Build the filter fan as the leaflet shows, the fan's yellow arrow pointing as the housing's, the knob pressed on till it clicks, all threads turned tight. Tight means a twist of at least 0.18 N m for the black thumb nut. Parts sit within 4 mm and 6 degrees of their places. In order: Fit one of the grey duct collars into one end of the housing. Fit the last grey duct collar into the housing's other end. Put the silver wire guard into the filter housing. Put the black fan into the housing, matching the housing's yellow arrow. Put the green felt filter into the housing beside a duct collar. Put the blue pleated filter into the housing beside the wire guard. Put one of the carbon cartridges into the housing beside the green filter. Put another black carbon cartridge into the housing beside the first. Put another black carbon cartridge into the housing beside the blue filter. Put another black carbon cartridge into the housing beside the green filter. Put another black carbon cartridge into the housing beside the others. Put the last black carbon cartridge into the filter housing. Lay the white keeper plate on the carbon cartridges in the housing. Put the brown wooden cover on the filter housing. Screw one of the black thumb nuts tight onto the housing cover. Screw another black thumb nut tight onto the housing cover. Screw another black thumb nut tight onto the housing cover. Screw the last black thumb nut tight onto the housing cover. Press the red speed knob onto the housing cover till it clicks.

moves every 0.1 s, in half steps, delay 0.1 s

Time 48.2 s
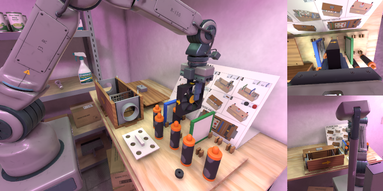C525 R545557366500600500548500412025e466475338

R472398510
R453408518
R430430529500500498500
R413454535503500494500
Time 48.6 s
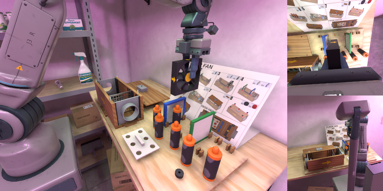C525 R538536369500600500548500412025e457469338

R402476538503500494500
R398490539503500494500
R398498541503500496500
R398498541503500496500
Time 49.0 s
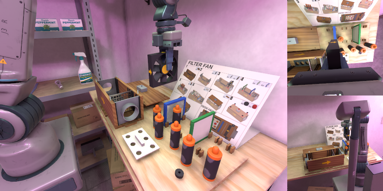C525 R517532377505600502548499412025e439460337

R398498539503500496500
R398500539503500496500
R398500539503500496500
R398498539503500496500
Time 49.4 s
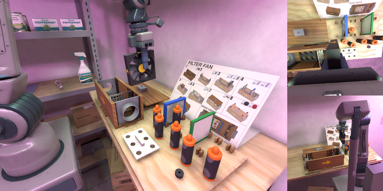C525 R495532386509600504548499412025e421455336

R407498536505500495500
R419500532
R445508521
R470518512500500500500
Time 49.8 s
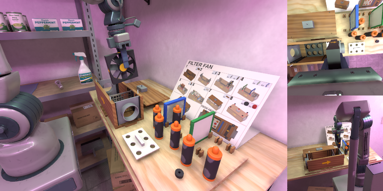C525 R477532393512599506548500412025e407454333

hold
R498504500
hold
hold
hold
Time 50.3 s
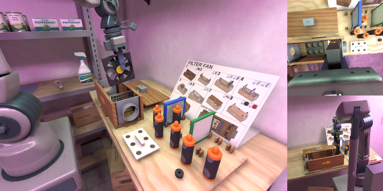C525 R474535394512599506548500412025e405454332

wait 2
R500526500
R500552500500498500500
R500564502
R500560502
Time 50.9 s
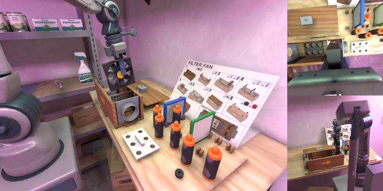C525 R474542394512599506548500413025e407454333

R500548500
R500534498
R496518497
R494512497499500504500
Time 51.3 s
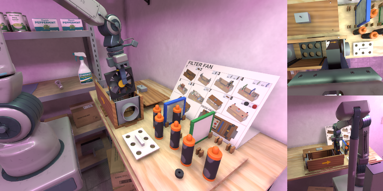C525 R474551394512599506549500413025e411454335

R500514500494500511500
R506520503490500517500
R508526503490500517500
R506530503494500511500
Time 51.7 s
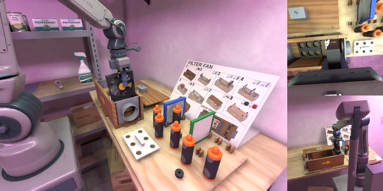C525 R475555394504600501548499413025e417455337

R504538503
R504550503
R502562500
R500570500e549512514
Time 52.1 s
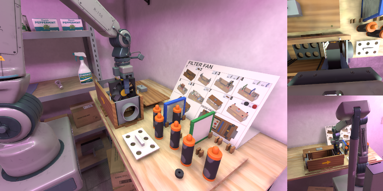C525 R476565395500600500548500413025e425456341

R500570500
R500562500
R498548500
R498534500
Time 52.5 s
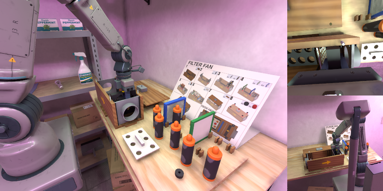C525 R476579395500600500549500413025e435459344

R500520500
R500512500
R500504500
hold
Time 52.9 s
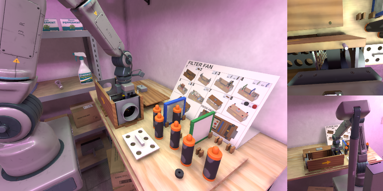C525 R476583395501600500549500413025e438461346

hold
R500502500500500500510
R500502500500500500506
hold
hold
